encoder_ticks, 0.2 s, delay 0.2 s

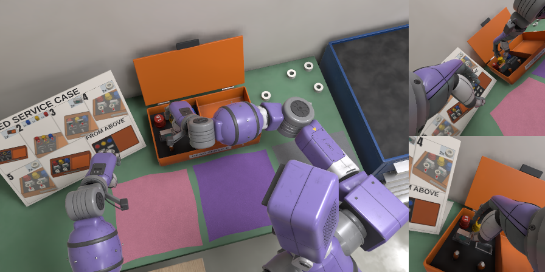R joints 123 14 -73 88 40 -95 94, 650 25 108, 25 19 -95, 89 -42 16, 30, tips 15 24 124, 24 69 125, 6 69 125, -10 40 65. L joints 143 61 -82 86 109 -69 -13, 590 258 203, 13 -12 -98, -75 64 -18, 37, tips 15 -20 124, 21 -73 126, 4 -73 125, -12 -73 121. Torso joints 305. Base. Camera 114 297 1300, 33 -25 -91, -64 -77 -3
3447,2202,1216,3048,2503,969,3115,30,15,24,124,24,69,125,6,69,125,-10,40,65,3679,2743,1112,3026,3283,1264,1904,37,15,-20,124,21,-73,126,4,-73,125,-12,-73,121,305,0,0,2048

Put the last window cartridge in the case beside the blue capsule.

3444,2380,1259,3226,2587,993,2986,32,15,23,124,24,70,125,6,70,125,-10,41,66,3679,2743,1112,3026,3283,1264,1904,37,15,-20,124,21,-73,126,4,-73,125,-12,-73,121,304,0,0,2048
